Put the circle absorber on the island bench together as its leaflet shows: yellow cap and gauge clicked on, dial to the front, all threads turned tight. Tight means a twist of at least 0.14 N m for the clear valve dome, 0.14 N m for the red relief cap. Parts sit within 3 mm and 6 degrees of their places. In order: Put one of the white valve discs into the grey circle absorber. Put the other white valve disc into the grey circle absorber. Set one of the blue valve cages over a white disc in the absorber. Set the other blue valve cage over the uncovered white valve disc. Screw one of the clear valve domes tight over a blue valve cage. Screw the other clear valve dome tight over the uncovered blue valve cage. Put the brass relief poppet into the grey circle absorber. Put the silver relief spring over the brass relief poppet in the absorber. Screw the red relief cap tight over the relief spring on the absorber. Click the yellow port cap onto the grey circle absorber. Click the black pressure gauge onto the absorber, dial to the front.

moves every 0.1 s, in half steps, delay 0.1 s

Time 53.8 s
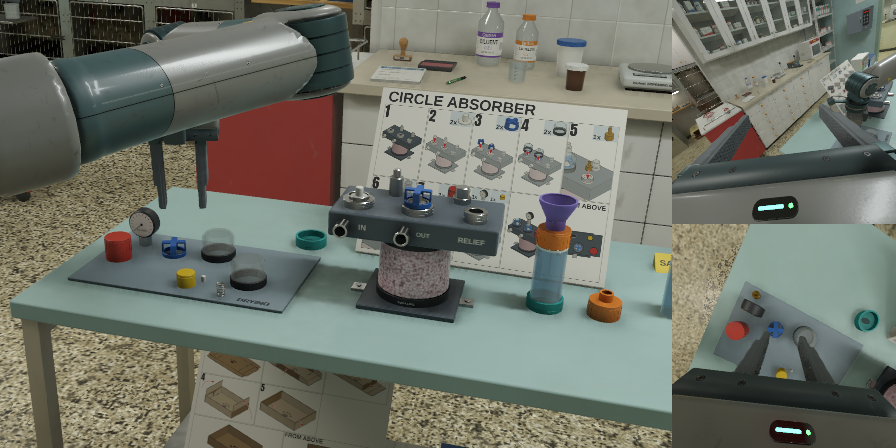C521 R439616567500598518600499507053e491537488 L373529583581520554552517416128e280588562

R488554502
R496532497
R498518498
R500510498
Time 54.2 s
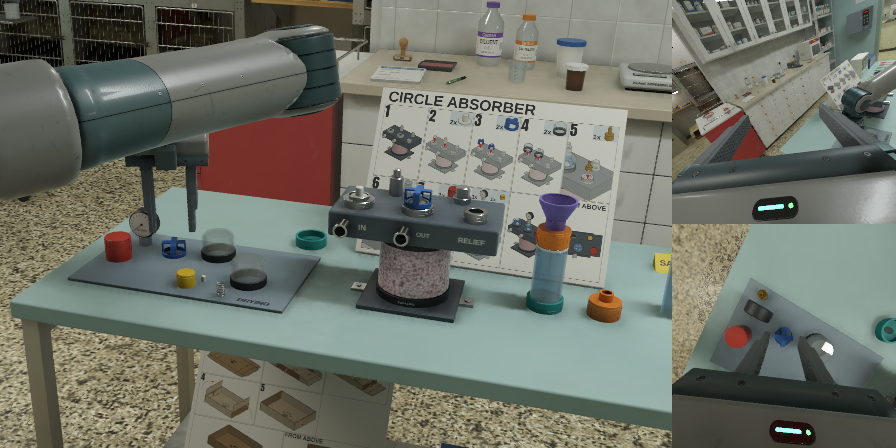C521 R436627568498599517599500511053e489543492 L373529583581520554552517416128e280588563

R500504498
hold
hold
hold
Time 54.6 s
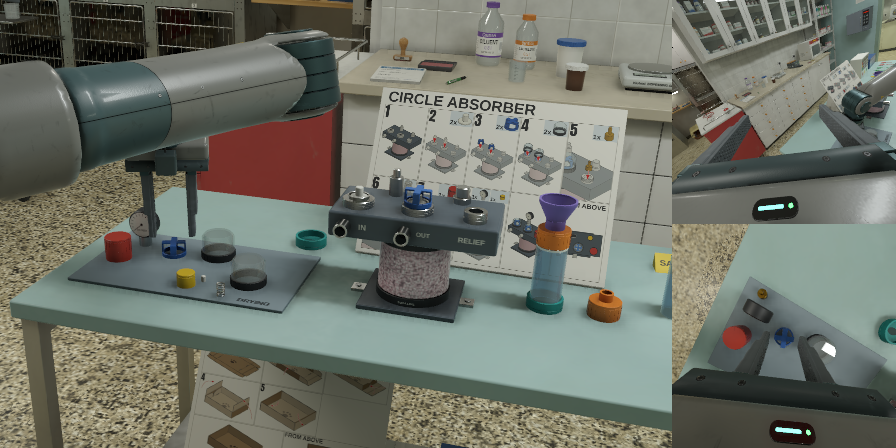C521 R436628568498599517599500511053e489544492 L373529583581520554552517416128e280588563

hold
hold
R503498496
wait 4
R500508498
R500518498500498500500
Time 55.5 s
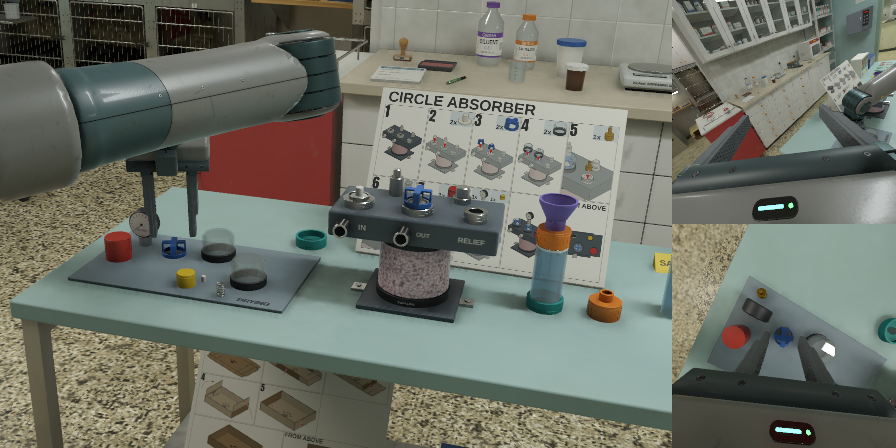C521 R436628568498599517599500511053e489544491 L373529583581520554552517416128e280588563

R500528498
R500532498
R500530498
R500526498
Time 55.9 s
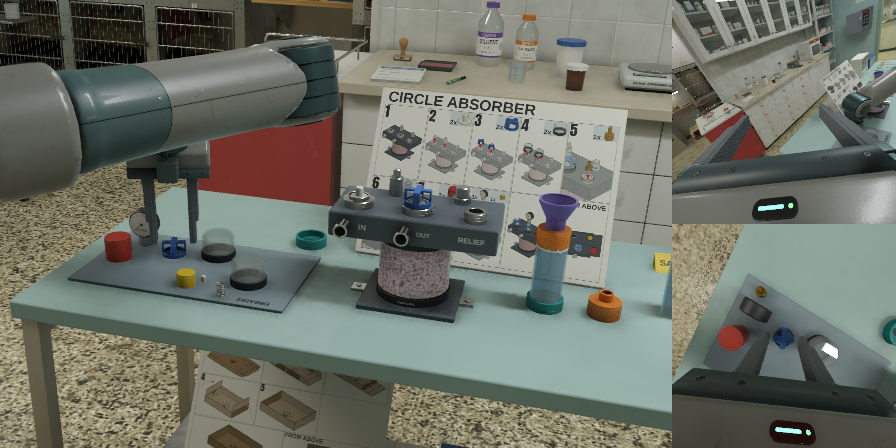C521 R436633568498599517599500511053e489547492 L373529583581520554552517416128e280588563

hold
hold
hold
R499500496500500500484
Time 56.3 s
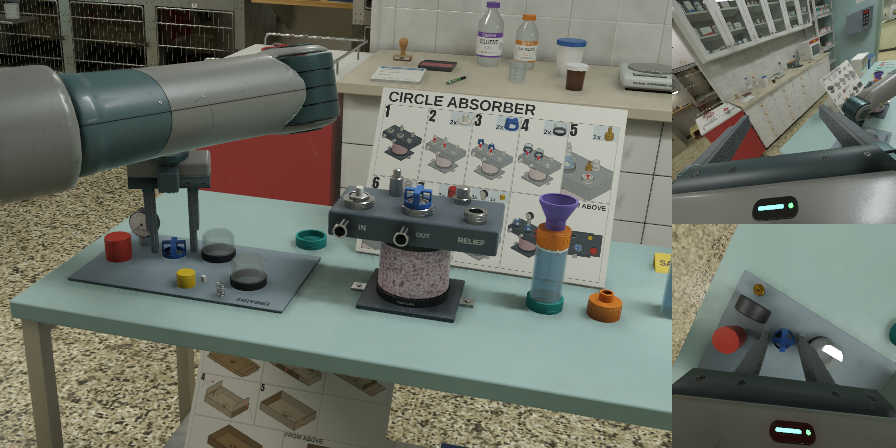C521 R436635568498599517599500511053e488548492 L373529583581520554552517416128e280588563

hold
hold
R500498498
hold
hold
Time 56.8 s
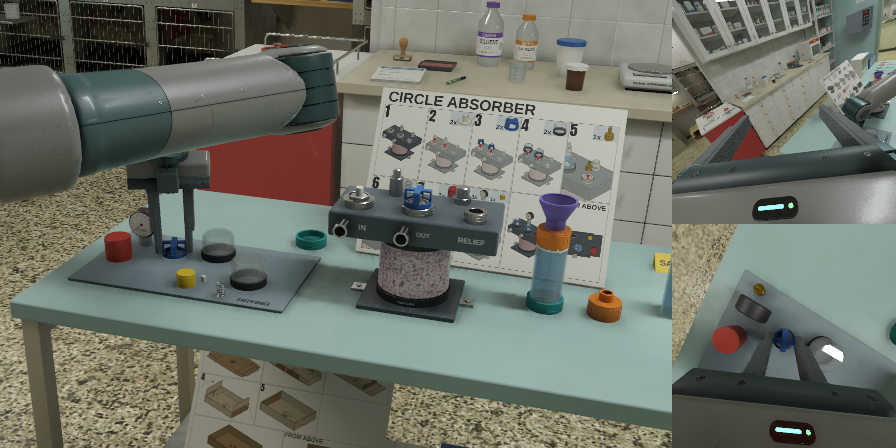C521 R436635568498599517599500511039e488548492 L373529583581520554552517416128e280588563

R500478498
R503454496
R511424494500504500500
R526406488500508500500
R557406474500512500500e533446461
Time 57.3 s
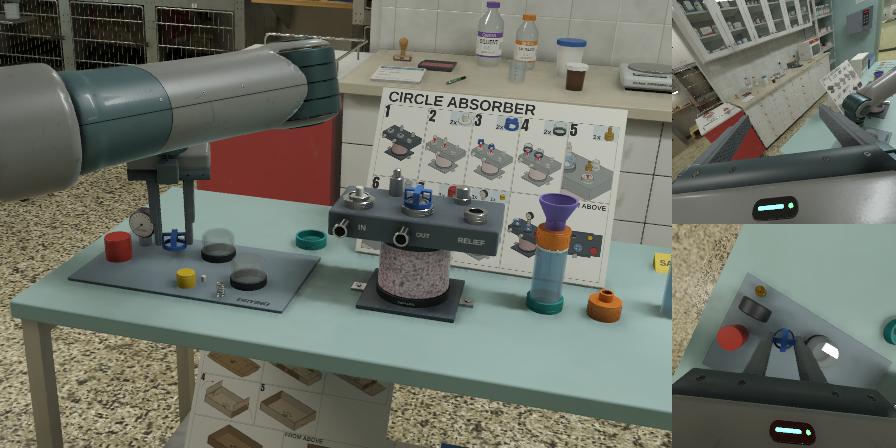C521 R436630568498599517599500511039e489545491 L373529583581520554552517416128e280588563

R585416463500514500500e548448439
R607428452500516500500e556460426
R618436448500516500500e557470420
R622438446500516500500e556478416
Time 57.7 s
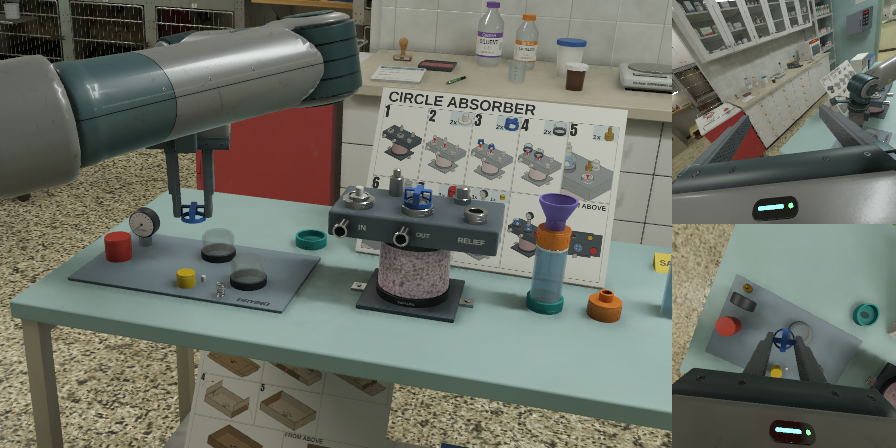C521 R450615563500598517600500503039e498536479 L373529583581520554552517416128e280588562

R622440448500516500500e552480413
R622440448500516500500e546478416
R622440446498516500500
R622438446500516500500
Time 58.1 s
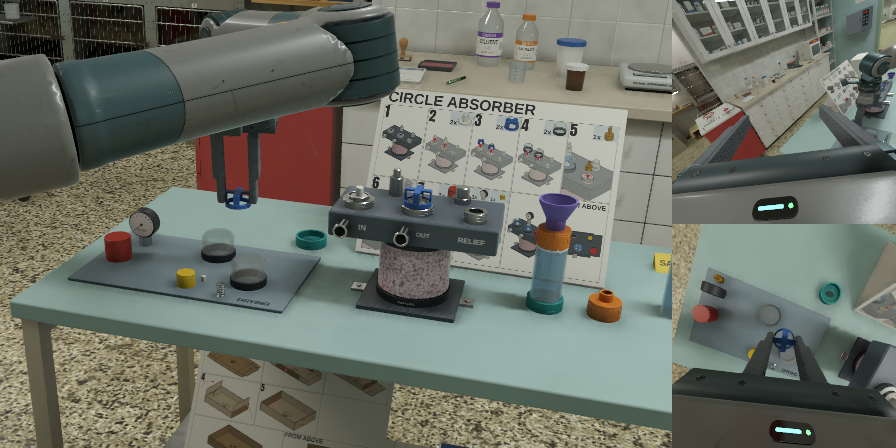C521 R469606555501598517600500494039e507532465 L373529583581520554552517416128e280588562

R622440446498516500500
R622440448500516500500
R622440448500516498500
R620440448500516498500
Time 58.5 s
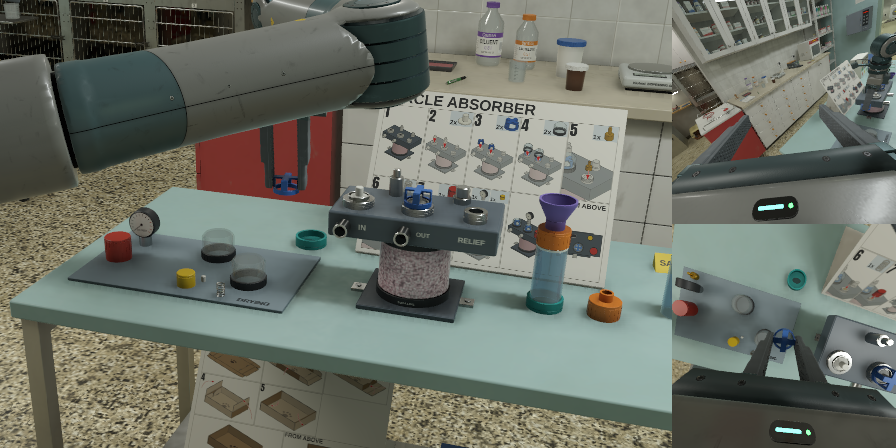C521 R487598548502599517599500486039e511530455 L374529583581520554552517416128e280589562

R615444449500516498500e515484444
R600466455498514500500
R581488464498514500500
R552510476
